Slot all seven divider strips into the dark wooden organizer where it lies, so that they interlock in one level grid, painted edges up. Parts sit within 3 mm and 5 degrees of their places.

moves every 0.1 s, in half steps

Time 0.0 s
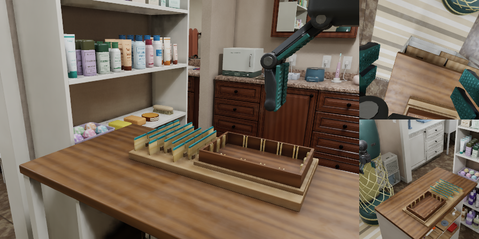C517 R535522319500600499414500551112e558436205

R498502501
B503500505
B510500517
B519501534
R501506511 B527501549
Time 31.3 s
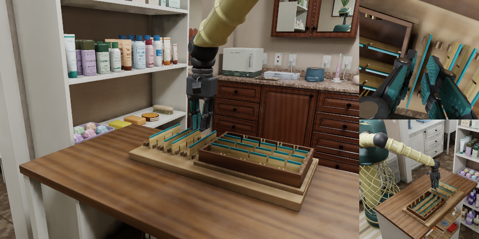C517 R514570462500600500416500555019e543449364

R509512523
R516522538
R521530546500500498500
R519538544
R514542537e487538526
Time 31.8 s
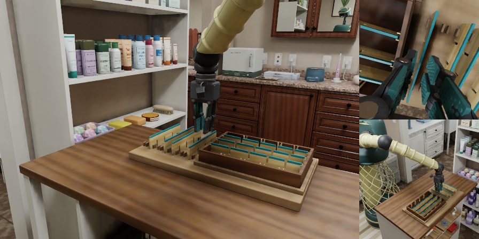C517 R517574471500600499416500555019e538456371

R511544523e494536519
R505548509e495526513
R500546502e497520508
R498540500
R498524500
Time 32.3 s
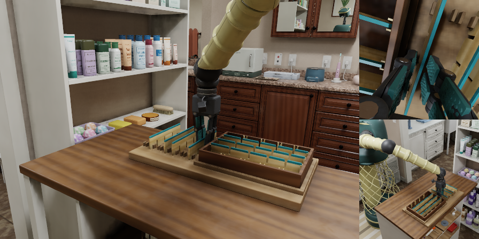C517 R519586475500600499416501555019e537465376

hold
hold
hold
R500502500500500500481
hold
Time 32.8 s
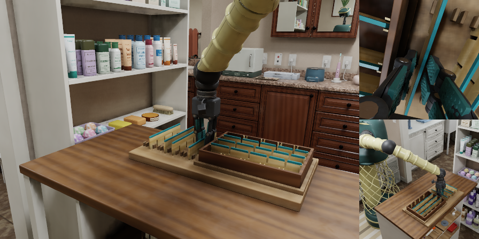C517 R519588475500600500416500555018e537466376

hold
hold
hold
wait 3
R498480500
R500454498
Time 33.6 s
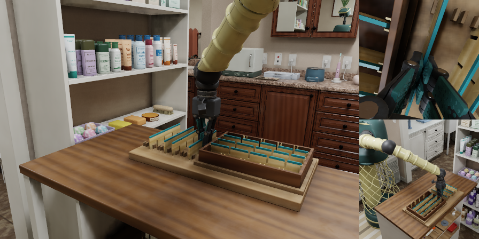C517 R519587475500600500416500555003e537465376

R507422493e515450472
R518408484e524444459
R552428464e542456443
R584466442e559476429
R605492432e566490422
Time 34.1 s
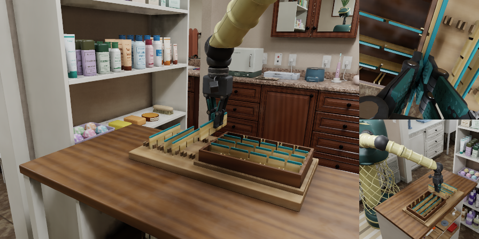C517 R530569468501600500416500555003e546455363

R607500432e562494421
R603502430e556498423
R599500433e552500424
R601502430e550504424
R601506432e546508424
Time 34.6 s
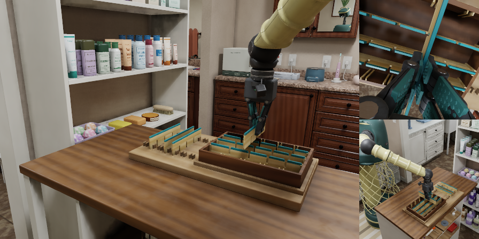C517 R558569449500600500416500555003e561456343

R592510440500498500500
R575510449
R550508464
R530504479
R513502491
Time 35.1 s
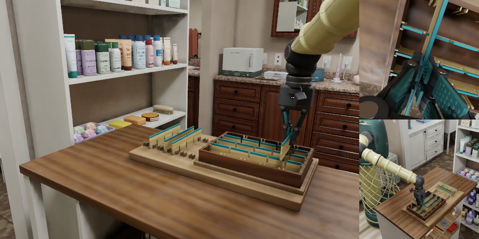C517 R575571438499600500416499554003e568458331

hold
hold
hold
R500508500504502496500
R500516502507502491500
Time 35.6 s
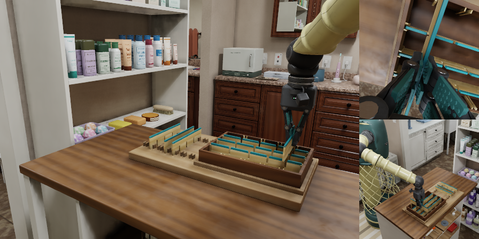C517 R577571437500600500416500554003e568458331

R498520502507500493500e505504491
R498518500
R498518496
R495514494498500502500
R496512496496500502500
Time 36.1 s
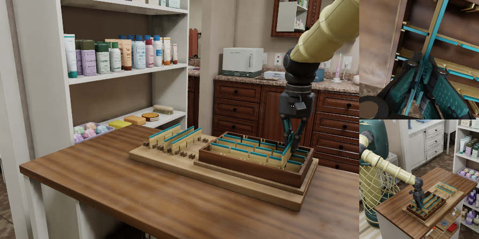C517 R576577437503600503416501555003e569460331

R498514500494500503500
R500522502494500503500
R500530502494500503500
R500532502
R500532500
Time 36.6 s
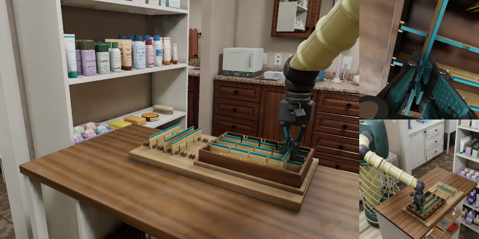C517 R576583437500600499416501555003e567463336

R498528500
R498522498
hold
R500502500
hold
hold
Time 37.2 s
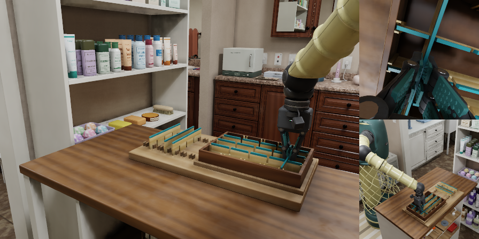C517 R576587437501600499416501555003e567465337

R500504500500500500513
hold
R498502500
hold
R498488500
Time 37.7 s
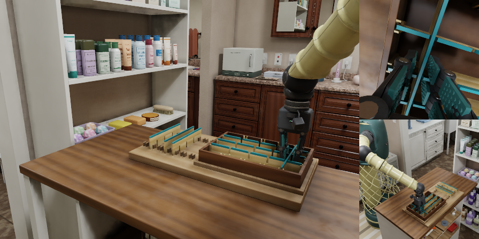C517 R576587437501600499416501555019e567465337

R498468500e506488483
R490444503
R475420507
R446424522
R414448538e477464527
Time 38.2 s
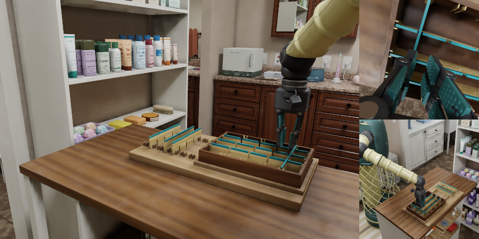C517 R571572439500600499416501555019e566457335

R391478548e469476546
R385496551e462480557
R385500551500500502500e458482559
R387502549e454482561
R387504549e453486562
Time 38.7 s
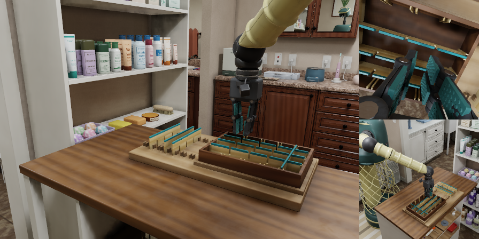C517 R542569453500600499416501555019e556452350

R385504551e450488560
R385502551502500500500e446488560
R385502549e442488561
R394500544e446492554
R408502538
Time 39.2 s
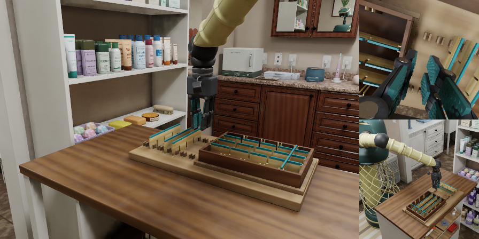C517 R512569466501600499417501555019e540451367

R431502530
R454500521
R473500511
R490502503
hold
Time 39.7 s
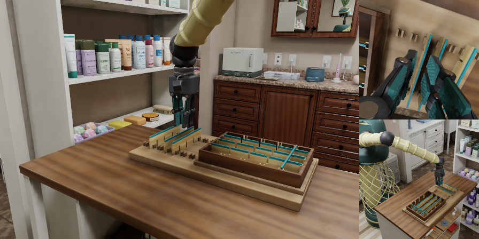C517 R501570471501600500417501555019e533450374

hold
hold
R504514516
R509530531500500502500
R510544539e490542523
